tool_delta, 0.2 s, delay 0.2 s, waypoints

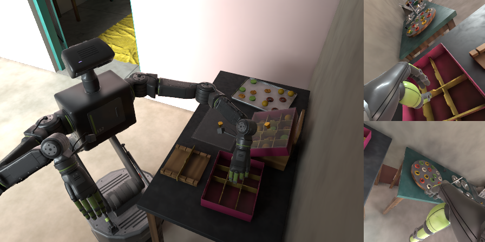R -308 816 484, 0 100 0, 67 0 -74, 96, tips 15 -12 123, 21 106 124, 4 106 125, -13 107 122, -28 104 102. L 205 984 684, 2 100 -8, 32 7 95, 14, tips 15 -32 124, 23 -61 126, 6 -62 126, -10 -40 66, -21 -39 59. Base. Camera 1053, -1 69 72, 100 2 0

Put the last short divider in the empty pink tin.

R499500500 L509504470499499487499t500500500i500500500m500500500r500500500l500500500 B499500500
